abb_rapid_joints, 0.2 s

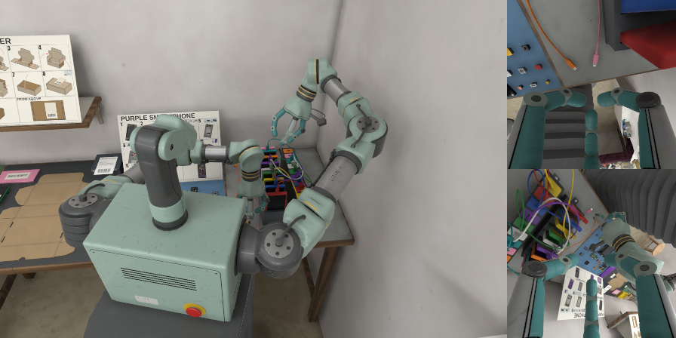R joints 110 33 -98 69 -92 121 55, 534 -178 364, -24 35 -91, -49 76 42, 43, tips 0 -30 147, 26 15 147, -26 15 147. L joints 76 1 -84 90 -128 110 -3, 396 -103 121, -21 -9 -97, 57 -82 -5, 19, tips 0 18 133, 15 -9 133, -15 -9 133. Torso joints 420. Base. Camera -365 -230 1002, 74 12 -66, 18 -98 2
T_ROB_R: MoveAbsJ [110.2,33.3,-98.0,68.5,-91.9,121.0,54.7], vmax, fine, tool0;
T_ROB_R: g_MoveTo 43.5;
T_ROB_R: Set_thumb [0.0,-29.9,146.6];
T_ROB_R: Set_index [25.7,14.7,146.5];
T_ROB_R: Set_middle [-25.6,15.0,146.5];
T_ROB_L: MoveAbsJ [75.7,1.2,-84.2,89.7,-128.3,110.3,-2.7], vmax, fine, tool0;
T_ROB_L: g_MoveTo 19.0;
T_ROB_L: Set_thumb [0.0,17.6,132.9];
T_ROB_L: Set_index [15.1,-8.7,132.8];
T_ROB_L: Set_middle [-15.0,-8.8,132.5];
Set_torso [420.2];
Set_base [0.0,0.0,0.0];

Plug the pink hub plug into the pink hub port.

T_ROB_R: g_MoveTo 44.4;
T_ROB_R: Set_thumb [0.0,-30.2,146.7];
T_ROB_R: Set_index [26.1,14.8,146.6];
T_ROB_R: Set_middle [-26.4,15.5,146.7];
T_ROB_L: MoveAbsJ [70.0,-1.1,-87.4,86.1,-131.6,105.2,-1.5], vmax, fine, tool0;
T_ROB_L: Set_index [15.0,-8.7,132.8];
T_ROB_L: Set_middle [-14.8,-8.4,133.0];
